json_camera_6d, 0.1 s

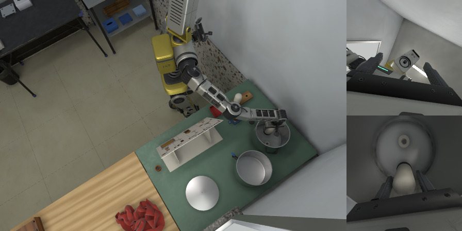R 624 83 1474, 10 39 92, -99 10 7, 62. L 194 -566 1484, 10 5 -99, -33 -94 -8, 110. Base. Camera 1525, -10 -39 -92
{"right": {"position": [0.624, 0.083, 1.474], "rotation": [0.060, 0.916, -0.397, -0.993, 0.095, 0.069], "gripper": 0.062}, "left": {"position": [0.194, -0.566, 1.484], "rotation": [0.940, -0.333, 0.080, -0.327, -0.941, -0.083], "gripper": 0.110}, "base": [0.000, 0.000, 0.000]}

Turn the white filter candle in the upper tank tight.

{"right": {"position": [0.624, 0.082, 1.474], "rotation": [0.527, 0.759, -0.382, -0.844, 0.521, -0.128], "gripper": 0.062}, "left": {"position": [0.194, -0.566, 1.484], "rotation": [0.940, -0.333, 0.080, -0.327, -0.942, -0.083], "gripper": 0.110}, "base": [0.000, 0.000, 0.000]}
